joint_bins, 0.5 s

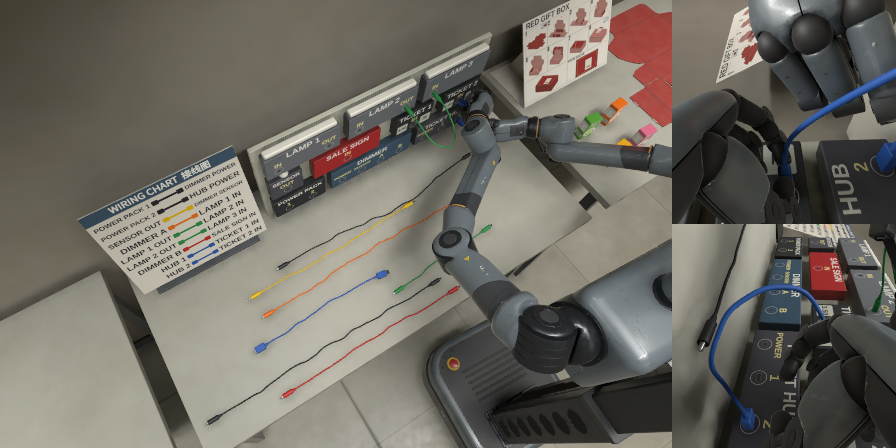R joints 40 60 -68 85 13 14 -3, 687 -177 87, 81 13 -57, 0 97 23, 15, tips 17 25 107, 26 67 109, 6 44 75, -13 41 67. L joints 59 11 -61 59 11 -22 -5, 752 -136 152, 79 1 -61, -18 96 -22, 2, tips 17 -33 108, 25 -59 109, 6 -44 75, -13 -40 67. Torso joints 642. Base. Camera 95 638 1279, 38 -19 -90, -45 -89 0

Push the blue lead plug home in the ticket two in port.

128 128 128 128 128 128 128 40 128 128 128 128 128 128 128 128 128 128 128 128 129 128 128 128 129 127 128 6 128 128 128 128 127 129 128 128 128 128 128 128 128 128 128 128
